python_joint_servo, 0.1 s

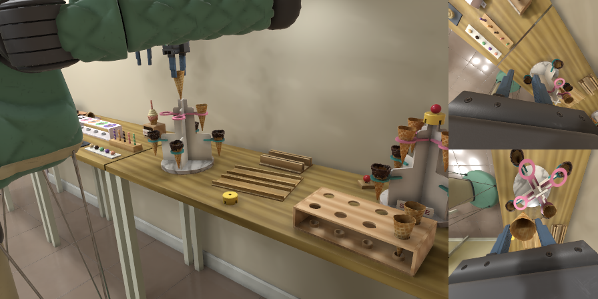R joints 95 22 -89 113 -85 91 -19, 626 91 399, 0 0 -100, 94 34 0, 49. L joints 110 70 -105 116 -82 91 85, 672 416 422, -1 0 -100, 64 -77 -1, 39. Torso joints 857. Base. Camera -132 -1004 555, 62 71 -33, 74 -67 -4
right.servo_j([1.662, 0.388, -1.558, 1.970, -1.482, 1.580, -0.330])
right.gripper.move(0.049)
left.servo_j([1.921, 1.217, -1.824, 2.016, -1.437, 1.591, 1.476])
left.gripper.move(0.039)
torso.move(0.857)
base.move(0.000, 0.000, 0.000)

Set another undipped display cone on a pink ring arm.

right.servo_j([1.657, 0.269, -1.554, 1.887, -1.490, 1.576, -0.294])
right.gripper.move(0.045)
left.servo_j([1.922, 1.217, -1.823, 2.017, -1.435, 1.592, 1.477])
